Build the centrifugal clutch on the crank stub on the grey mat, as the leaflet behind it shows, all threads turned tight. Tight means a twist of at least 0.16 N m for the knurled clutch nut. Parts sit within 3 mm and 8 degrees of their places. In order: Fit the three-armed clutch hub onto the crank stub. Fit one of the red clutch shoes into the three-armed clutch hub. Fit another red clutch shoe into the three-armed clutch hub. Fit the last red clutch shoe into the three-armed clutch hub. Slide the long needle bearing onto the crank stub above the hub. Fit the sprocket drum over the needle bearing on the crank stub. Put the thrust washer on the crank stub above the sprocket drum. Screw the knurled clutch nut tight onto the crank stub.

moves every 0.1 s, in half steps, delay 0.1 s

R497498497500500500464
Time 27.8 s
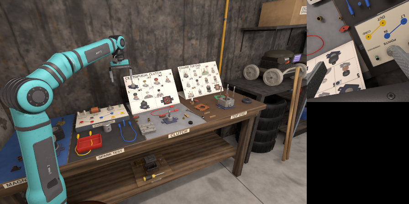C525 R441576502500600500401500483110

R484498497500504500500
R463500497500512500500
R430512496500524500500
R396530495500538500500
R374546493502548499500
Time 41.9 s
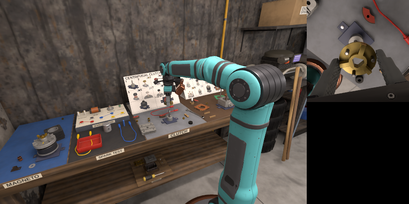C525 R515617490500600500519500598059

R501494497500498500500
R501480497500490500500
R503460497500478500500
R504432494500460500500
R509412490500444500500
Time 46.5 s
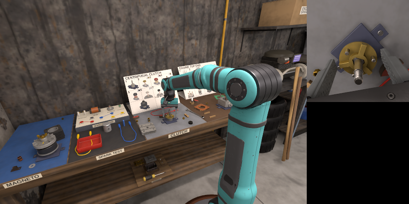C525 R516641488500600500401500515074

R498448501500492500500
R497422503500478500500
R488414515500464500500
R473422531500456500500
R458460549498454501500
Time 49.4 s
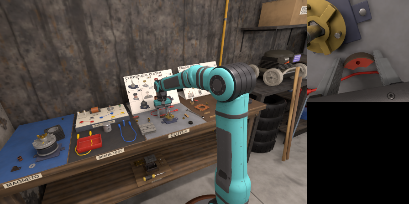C525 R504647501500600500404500472051

R501490497
R501476497500500500497
R501450497
R503420497500498500500
R507394491500496500500
R516378479500494500500
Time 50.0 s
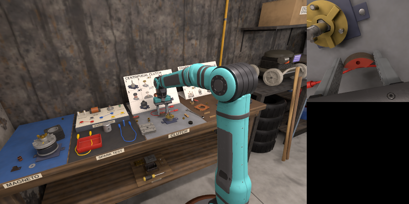C525 R505637501500600500404500471051

R527388463500494500500
R539410443
R549450429500496500500
R556492420500494500500
R549528431
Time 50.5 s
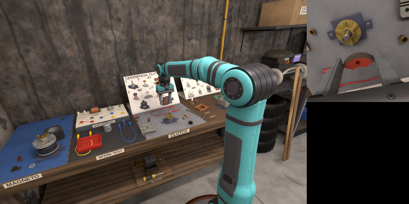C525 R512617490500600500406500467051

R535550455500496500500
R518560479
R506564494500498500500
R501552497500498500500
R500530500
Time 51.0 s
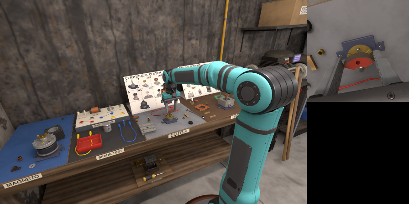C525 R518630482500600500406500465051

R500510500
hold
hold
hold
R501506497
R501514497
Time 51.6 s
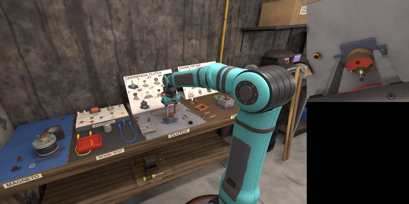C525 R518633482500600500407500464051

R501522497
R501522497
R501516497
R501508497
hold
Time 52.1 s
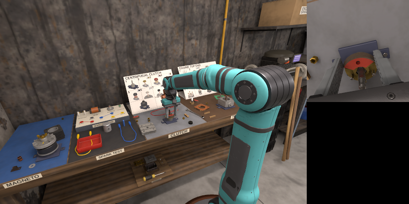C525 R518638482500600500407500464051

hold
R502498499500498500511
hold
hold
R499498498
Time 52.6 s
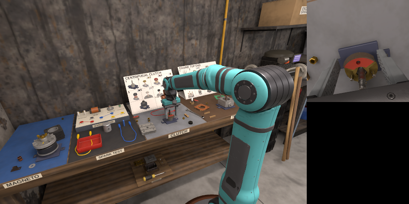C525 R518638482500600500407500463062

R499496498
R499484498
R499466498
R494438500503502501500
R483416506505502502500
R457414516508502504500
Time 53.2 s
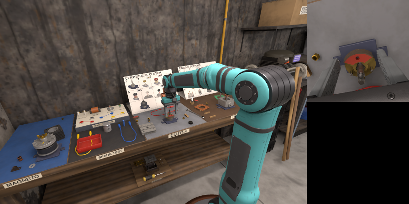C525 R517631482500600501407500464062

R430428523510502503500
R399460532510504505500
R379486536512504504500
R370510535512502504500
R369522533512502504500
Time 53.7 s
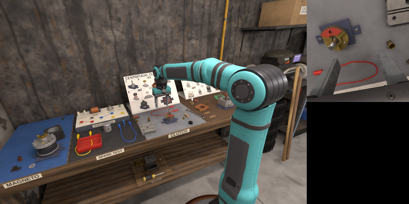C525 R497620489497600509406500466062

R369528533511502507500
R370532535510502505500
R373536536508502504500
R381542535
R410550526
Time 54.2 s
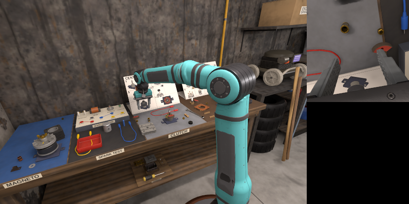C525 R467627497495599516405501468062

R442552517
R475538507
R492518501
hold
hold
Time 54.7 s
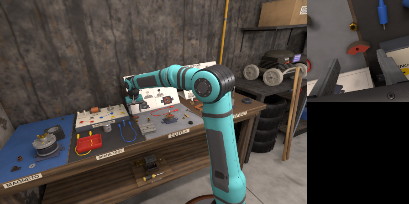C525 R456636500495598516405500468062

R502498499
hold
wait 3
R504496499
hold
hold
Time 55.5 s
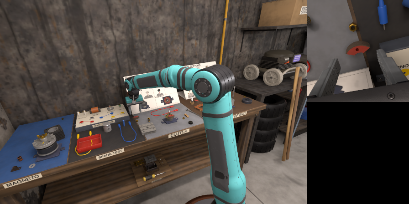C525 R456636500494598517405500468062

R503498497
hold
hold
R502496499
R503504501500496500500
R501518504500490500500
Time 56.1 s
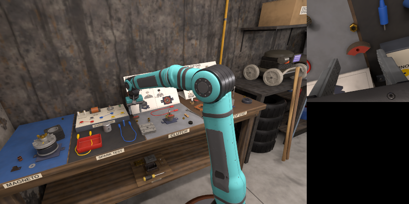C525 R456636500494598517406500467062

R499532504500488500500
R499542504500490500500
R501542502500494500500
R502536499
R502524499
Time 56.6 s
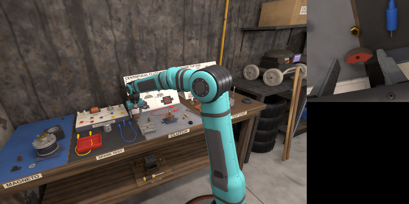C525 R456646501494599516408500461062

R502510499
R502502499
hold
hold
R501498497501500502486
hold
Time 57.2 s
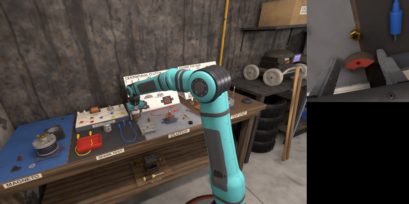C525 R456647501494599516408500461060

hold
hold
R502486499
R504468499500498500500
R513440500500486500500
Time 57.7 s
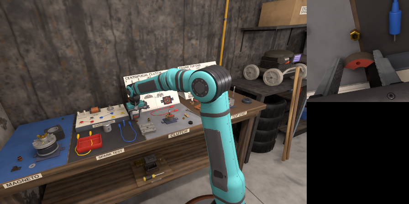C525 R456646501493598516408500461051

R528412501500468500500
R548390502500448500500
R563376503500436500500
R573376503500428500500
R580382503500426500500
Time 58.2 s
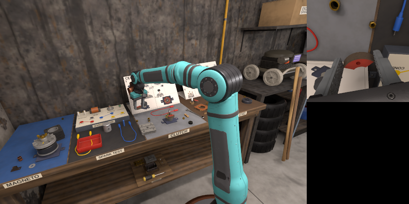C525 R466622502487598512431500428051

R584392503500424500500
R589398504500424500500
R596408501500426500500
R603420497500426500500
R612436487500426500500
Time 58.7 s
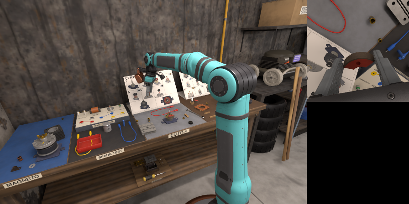C525 R487599503482598503484500401051

R620456478500424500500
R620492467499424498500
R613532461499426498500
R594576461499426498500
R571610468499426498500
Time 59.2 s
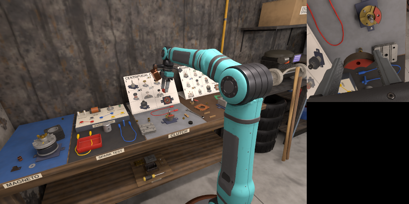C525 R513600496483598493544500410051

R547628477499430498500
R527630486499438498500
R514614491500454500500
R506594494
R502566495
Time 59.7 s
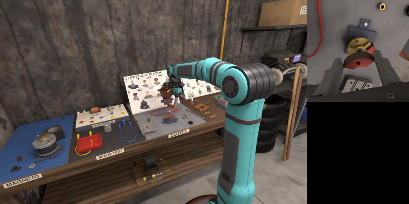C525 R520628493488598486578500437051

R501536497
hold
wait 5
R499498498
hold
hold
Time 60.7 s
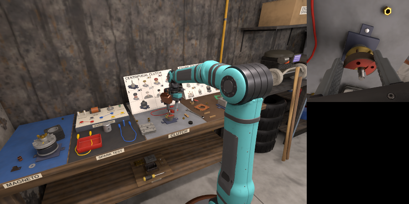C525 R520633493489598486577500437051

hold
R501506497
R501514497
R501522497
R502522499
R502516499
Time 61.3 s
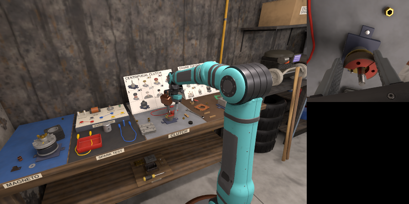C525 R520637493489598486578500437051

R501508497
hold
R499498498
hold
hold
R501498497502500499511
